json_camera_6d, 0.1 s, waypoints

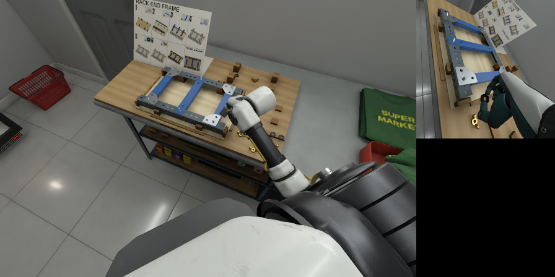R 99 -80 763, 0 54 84, -34 -79 50, 9, tips 18 30 107, 18 62 108, 6 44 64, -10 42 58, -22 42 52. Base. Head -26 57. Camera 709, 0 -54 -84
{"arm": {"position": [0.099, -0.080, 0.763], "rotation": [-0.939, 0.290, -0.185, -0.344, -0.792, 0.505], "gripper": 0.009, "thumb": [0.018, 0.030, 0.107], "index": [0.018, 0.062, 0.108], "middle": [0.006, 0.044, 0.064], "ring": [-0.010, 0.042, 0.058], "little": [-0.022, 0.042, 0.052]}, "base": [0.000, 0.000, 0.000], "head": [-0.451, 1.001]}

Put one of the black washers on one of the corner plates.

{"arm": {"position": [0.039, -0.084, 0.767], "rotation": [-0.842, 0.454, -0.291, -0.539, -0.710, 0.453], "gripper": 0.000, "thumb": [0.018, 0.033, 0.105], "index": [0.019, 0.058, 0.105], "middle": [0.006, 0.044, 0.064], "ring": [-0.010, 0.042, 0.058], "little": [-0.021, 0.041, 0.053]}, "base": [0.000, 0.000, 0.000], "head": [-0.451, 0.997]}
